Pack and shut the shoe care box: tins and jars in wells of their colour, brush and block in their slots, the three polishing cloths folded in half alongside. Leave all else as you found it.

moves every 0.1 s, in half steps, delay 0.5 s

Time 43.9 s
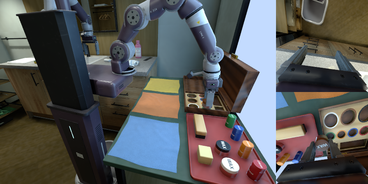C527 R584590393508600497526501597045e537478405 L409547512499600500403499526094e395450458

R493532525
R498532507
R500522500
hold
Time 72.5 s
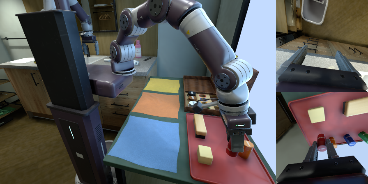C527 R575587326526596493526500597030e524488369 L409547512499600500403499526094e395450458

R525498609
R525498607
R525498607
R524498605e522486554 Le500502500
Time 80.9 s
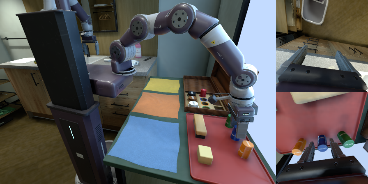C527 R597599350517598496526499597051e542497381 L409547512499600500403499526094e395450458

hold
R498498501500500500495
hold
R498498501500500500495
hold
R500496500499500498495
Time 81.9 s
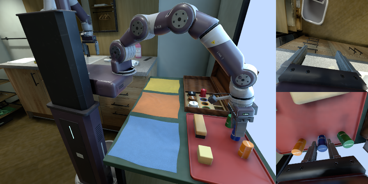C527 R597599350517599496526499597036e542497381 L409547512499600500403499526094e395450458

hold
hold
R496490501
R492480502
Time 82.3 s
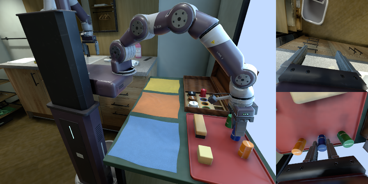C527 R597599350517598496526499597030e542497381 L409547512499600500403499526094e395450458

R476466511
R458458520
R442454531
R440458544
R459470566
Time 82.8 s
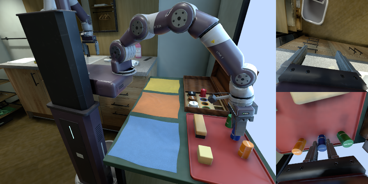C527 R597598350517598496526499597030e542496381 L409547512499600500403499526094e395450458

R484482588
R506492598
R517496603
R520498605
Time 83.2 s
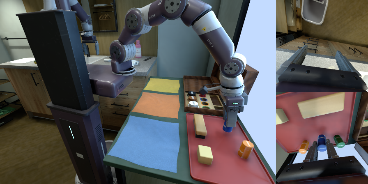C527 R587589355518598496526499597030e536486384 L409547512499600500403499526094e395450458

R521498602500500500500
R520498605
R520498607
R520500605
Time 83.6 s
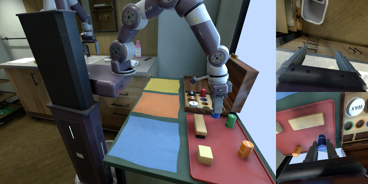C527 R585586373517598495526500596030e533478394 L409547512499600500403499526094e395450458

R522500604
R521500602
R519504594
R511518566
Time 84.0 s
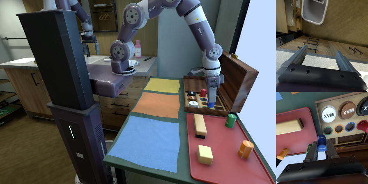C527 R589586394517598494527501596030e536476406 L409547512499600500403499526094e395450458

R506530534
R501530512
R499522504
hold
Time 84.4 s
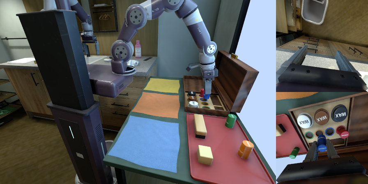C527 R594587415516598494527501596030e538477418 L409547512499600500403499526094e395450458

R498500501
hold
hold
hold
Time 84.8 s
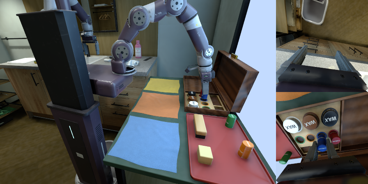C527 R596593422517598495526501596030e542482423 L409547512499600500403499526094e395450458

hold
R498498499
hold
R498496499
R498496499
hold
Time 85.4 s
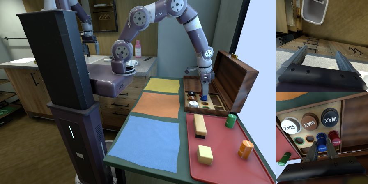C527 R596594422517598495526500596030e542483423 L409547512499600500403499526094e395450458

hold
R498500501
R499500502
R499502502
R498504501
R498506499
R498508499
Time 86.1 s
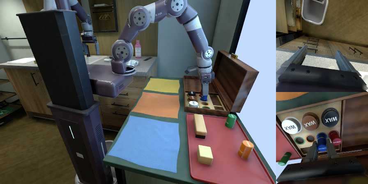C527 R596594422517598495526500596030e542483422 L409547512499600500403499526094e395450458

R498508501
R498506501
R498506501
R498506499
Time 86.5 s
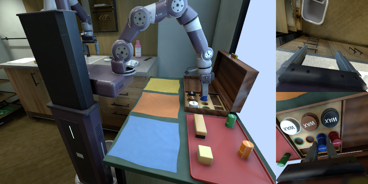C527 R596595422517598495526500596030e543483423 L409547513499600500403499526094e395450458

hold
hold
R498498501
hold
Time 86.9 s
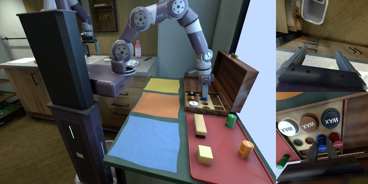C527 R596597422517598495526500596030e543485423 L409547512499600500403499526094e395450458

R498498501500500500510
R498498501500500500506
hold
hold
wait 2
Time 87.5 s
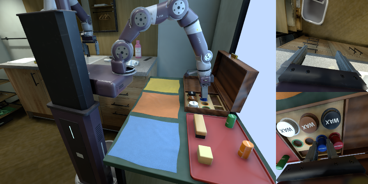C527 R596598422517598495526500596030e544485423 L409547512499600500403499526094e395450458

R498482499
R498466499
R496448495
R497438484
R496452449
R496472414500500500504
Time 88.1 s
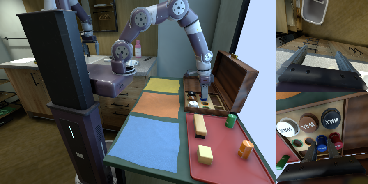C527 R596598422517598495526500596036e544486423 L409547512499600500403499526094e395450458

R494490393
R495496389499500498505
R494498387
R494498387
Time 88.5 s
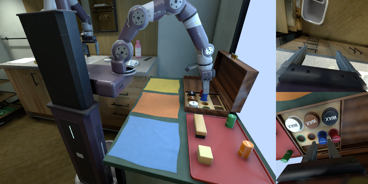C527 R595589421517598495526500596036e540479422 L409547513499600500403499526094e395450458

R494500385498500499500
R494500385498500499504
R494500385
R494500385
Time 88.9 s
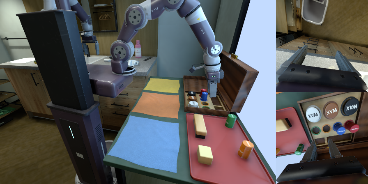C527 R595585400517598496526499597041e538477410 L409547512499600500403499526094e395450458

R494500385498500499500
R494500387497500497504
R494500387
R495502391
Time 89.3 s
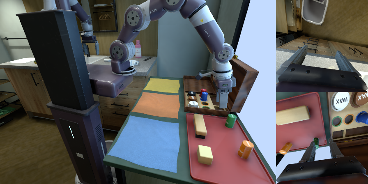C527 R594585376518598496526499597045e537480397 L409547512500600500403499526094e395450458

R496516407
R496532428
R497542461
R500546485
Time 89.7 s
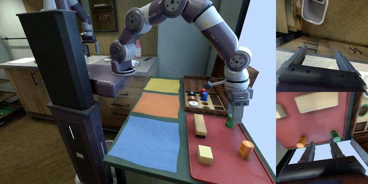C527 R593586352519598496525499597049e536486384 L409547512500600500403500526094e395450458

R499540498
R499528502
R499514502
hold
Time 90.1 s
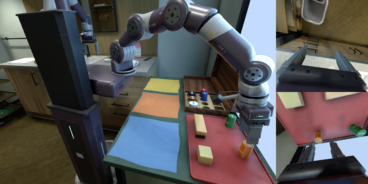C527 R592589333520598496525499597049e536496373 L409547512500600500403500526094e395450458

hold
hold
hold
hold
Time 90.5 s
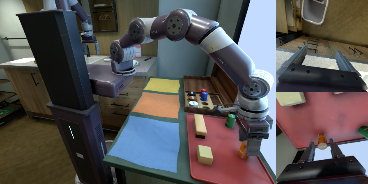C527 R592598330520598495526500597049e537502371 L409547512499600500403499526094e395450458

R499498502
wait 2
R499498502499500498495
hold
R499498502500500500495
hold
R501498502500500500495
hold
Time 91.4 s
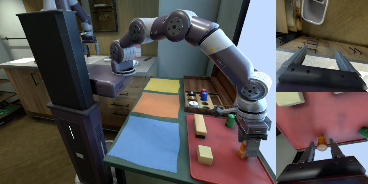C527 R592599331520598495526500597049e537502371 L409547512499600500403499526094e395450458

R499498502500500500495
hold
R498496501500500500495
hold
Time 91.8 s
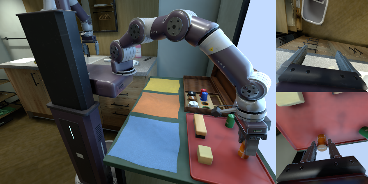C527 R592599331520598495526500597039e537502371 L409547512499600500403499526094e395450458

hold
R499498502
hold
hold
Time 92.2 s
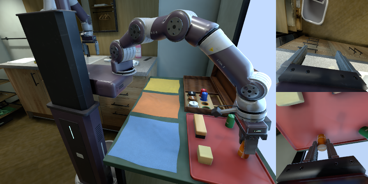C527 R592599331520598495526500597030e537502371 L409547512499600500403499526094e395450458

hold
R497488503
R493476504
R472464512
R450454523
R440454538
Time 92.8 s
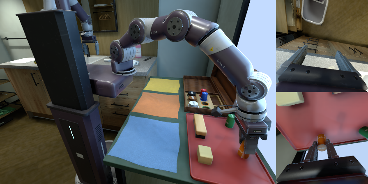C527 R592599331520598495526500597030e537502371 L409547512499600500403499526094e395450458

R441458555
R465472579
R494484600
R513494609
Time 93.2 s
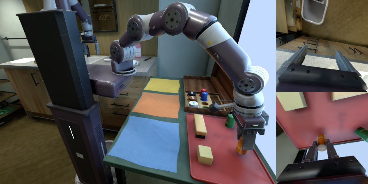C527 R589594332521598495526500597030e535497372 L409547512499600500403499526094e395450458

R520498611
R522500610
R522500610
R524498612502500499500
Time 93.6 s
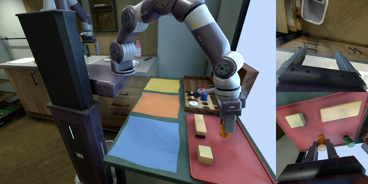C527 R579586345521598494526500597030e529483379 L409547512499600500403499526094e395450458

R524498612
R522498612
R522498610
R524500612
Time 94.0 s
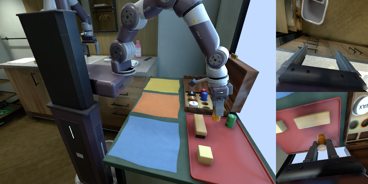C527 R584586368520598494526501597030e531478391 L409547512499600500403499526094e395450458

R522502606
R513518575
R506532542
R503532518
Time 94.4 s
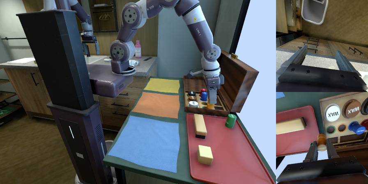C527 R589586391520598494526501596030e534476404 L409547512499600500403499526094e395450458

R499522504
R498510501
hold
hold
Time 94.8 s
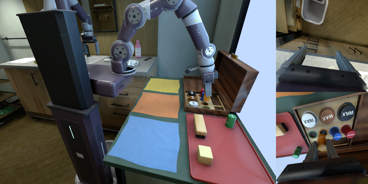C527 R592589409520598494526501597030e537477415 L409547513499600500403499526094e395450458

hold
hold
hold
R498498499
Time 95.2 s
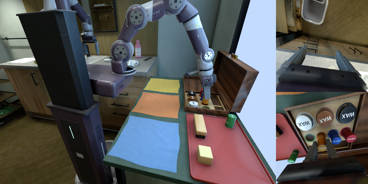C527 R593593411520598495526500597030e540481416 L409547512499600500403499526094e395450458

hold
R498498499
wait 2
R498498501
R498500501
R498502501
R498504501
R498506501
R498508501
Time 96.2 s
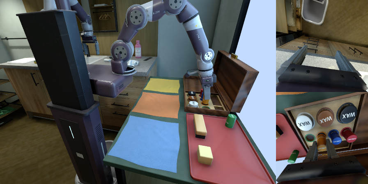C527 R593594410520598495526500597030e540481416 L409547512499600500403499526094e395450458

R498508501
R498508501
R498508501
R498506499
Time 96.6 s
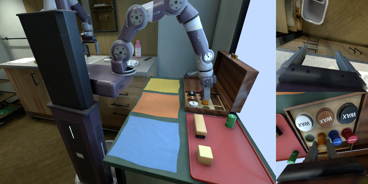C527 R593595410520598495526500597030e540482416 L409547512499600500403499526094e395450458

R498502499
hold
R498498501
hold
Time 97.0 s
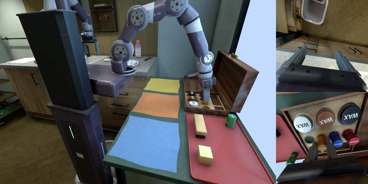C527 R593597410520598495526500597030e541483416 L409547512499600500403499526094e395450458

R498498501500500500510
R498498501500500500506
hold
hold
hold
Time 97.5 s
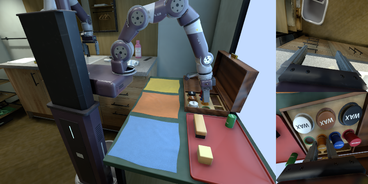C527 R593598410520598495526500597030e542484416 L409547512499600500403499526094e395450458

hold
R498482501
R498466499
R498448492
R503440480500500500504
R510454449501500502500
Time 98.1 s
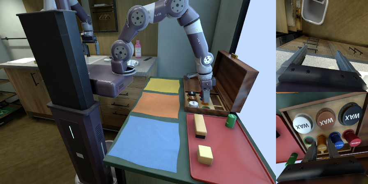C527 R593598410520598495526500597036e542484416 L409547512499600500403499526094e395450458

R517478416501500504503
R522492396
R521498392501500502504
R521498392499500502500
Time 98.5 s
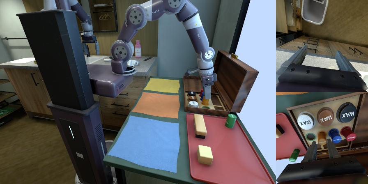C527 R593590409520598495526500597036e539480416 L409547513499600500403499526094e395450458

R519500394
R518516410
R513532430498502501500
R507544460
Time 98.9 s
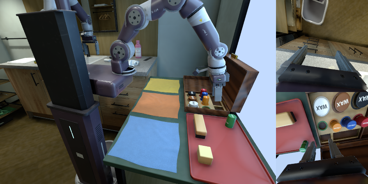C527 R597586392518598496526499597048e539479407 L409547512499600500403499526094e395450458

R502546487498500501503
R498540501
R499526502499500498500
R500512500
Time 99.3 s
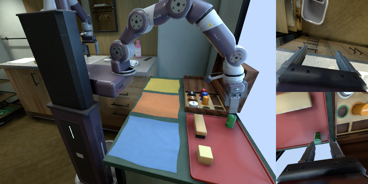C527 R601588371517599496526499597047e542486395 L409547512500600500403500526094e395450458

hold
hold
hold
hold
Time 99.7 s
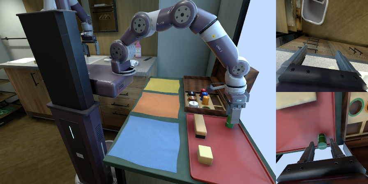C527 R602597368516599496526500597050e545494391 L409547512499600500403499526094e395450458

hold
hold
R498498501500500500495
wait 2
R499498502500500500495
hold
R498498501500500500495
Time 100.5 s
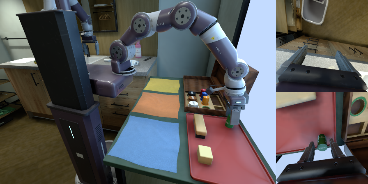C527 R602598368517599496526500597050e545495391 L409547512499600500403499526094e395450458

hold
R498498501500500500495
hold
R498498501500500500495
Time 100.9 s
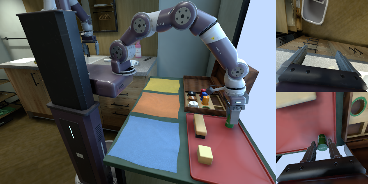C527 R602598368516599496526500597040e545495391 L409547512499600500403499526094e395450458

hold
hold
hold
hold
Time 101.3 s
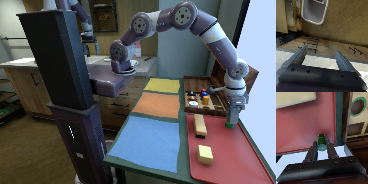C527 R602599368516599496526500597031e545495391 L409547512499600500403499526094e395450458

R497484503
R495470504
R492454507
R487446514
R480454539
R473470566
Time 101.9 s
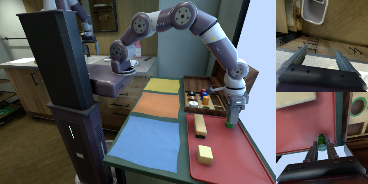C527 R602599368516599496526500597030e545495391 L409547512499600500403499526094e395450458

R470486584
R468494592500500500500
R467500593
R467502589
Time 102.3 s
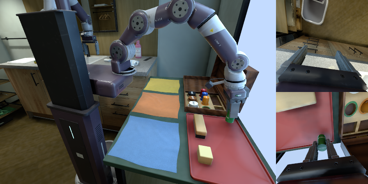C527 R601590369517599496526500596030e542488393 L409547512499600500403499526094e395450458

R477516563
R485532535
R494534514
R497524505500500500500
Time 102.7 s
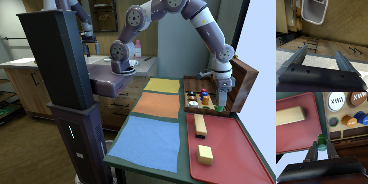C527 R595586385517598495526500596030e538480402 L409547512499600500403499526094e395450458

R498510501
hold
hold
hold
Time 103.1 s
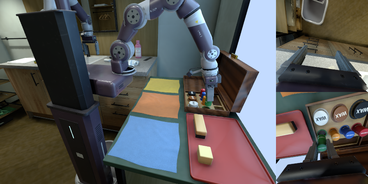C527 R590590399517599495526500596030e538479409 L409547513499600500403499526094e395450458

hold
R498500501
R498502501
R498504501
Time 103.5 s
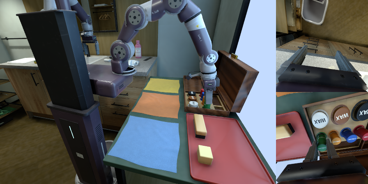C527 R590594399516599495526500596030e539481409 L409547512499600500403499526094e395450458

R498506501
R498508501
R498510501
R500508500
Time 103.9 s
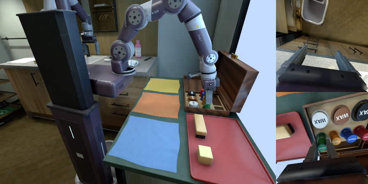C527 R590594399516599495526500596030e539481409 L409547512499600500403499526094e395450458

R498506501
R498506501
hold
hold
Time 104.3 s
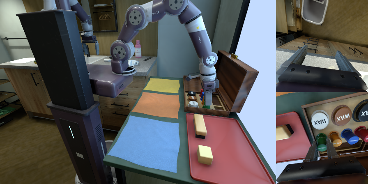C527 R590596399516599495526500596030e540482409 L409547512499600500403499526094e395450458

hold
R498498499500500500510
R498498499500500500506
R498498501
